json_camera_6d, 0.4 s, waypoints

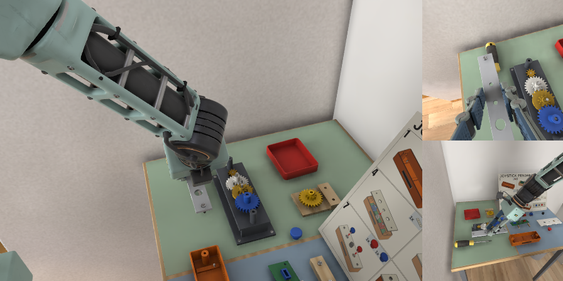R -37 61 753, -8 27 96, 96 -22 14, 31. Base. Camera 652, -7 -76 -64
{"arm": {"position": [-0.037, 0.061, 0.753], "rotation": [-0.251, -0.937, 0.244, 0.965, -0.223, 0.140], "gripper": 0.031}, "base": [0.000, 0.000, 0.000]}

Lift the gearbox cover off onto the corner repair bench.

{"arm": {"position": [-0.074, 0.108, 0.785], "rotation": [-0.251, -0.936, 0.245, 0.964, -0.220, 0.148], "gripper": 0.015}, "base": [0.000, 0.000, 0.000]}
